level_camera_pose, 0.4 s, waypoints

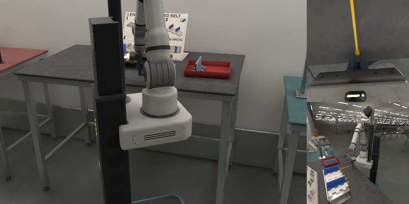R -70 541 1616, 0 100 -1, 95 0 -31, 12. Base. Camera 585, -1 40 92, 100 2 0
R482635654500600499595500469012 B500500500

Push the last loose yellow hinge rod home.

R483632656499600498595500469000
